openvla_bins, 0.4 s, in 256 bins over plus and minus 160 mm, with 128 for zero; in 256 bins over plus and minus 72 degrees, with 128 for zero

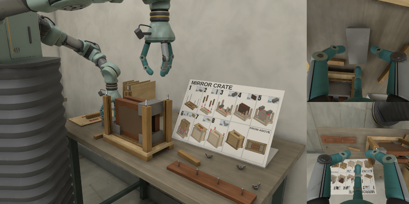R 20 -100 757, 1 96 26, -31 -25 92, 41, tips 0 -28 146, 25 14 146, -25 14 147. L -213 79 1249, 0 97 26, 12 -26 96, 70, tips 0 43 146, 37 -21 147, -37 -21 147. Base. Camera 1261, -1 -97 -26

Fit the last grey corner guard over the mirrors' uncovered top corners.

128 128 128 128 128 128 73 128 128 128 128 128 128 128 128 128 128 132 129 128 128 128 126 128 128 128 128 128 128 128 128 128 128 128 128
